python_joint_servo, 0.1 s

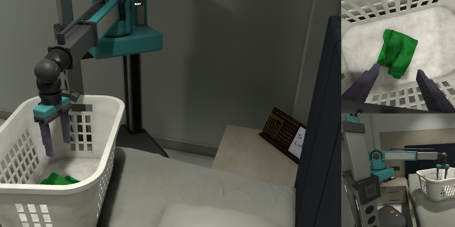R joints 35 86 212 0 -86 -75, 646 -423 780, 0 0 -100, 64 -77 0, 80. Torso joints 581. Camera 1757 -582 1457, -79 41 -46, 46 89 1
arm.servo_j([0.617, 1.500, 0.212, -0.002, -1.499, -1.307])
arm.gripper.move(0.080)
torso.move(0.581)

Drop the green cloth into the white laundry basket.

arm.servo_j([0.617, 1.500, 0.212, -0.002, -1.500, -1.309])
